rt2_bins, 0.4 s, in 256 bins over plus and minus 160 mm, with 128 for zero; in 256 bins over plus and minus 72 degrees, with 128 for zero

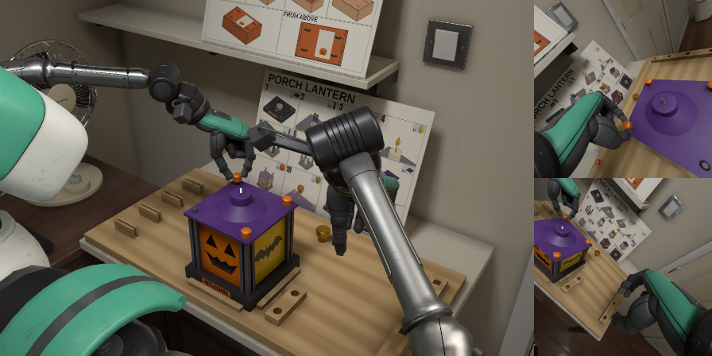R 413 -251 1117, 0 0 -100, 98 19 0, 40, tips 15 19 124, 24 74 126, 7 74 125, -10 40 66, -21 39 60. L 565 71 1029, 1 -9 -100, -76 65 -7, 5, tips 15 -33 124, 16 -62 125, 7 -44 66, -10 -41 59, -21 -41 53. Base. Camera -119 -508 1556, 69 51 -52, 59 -81 0

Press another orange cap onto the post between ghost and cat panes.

0 128 128 128 128 128 128 149 128 128 128 128 128 128 128 128 128 128 128 128 128 128 128 128 128 122 128 128 128 255 128 128 128 128 128 128 128 128 128 128 128 128 128 128 128 128 128 128
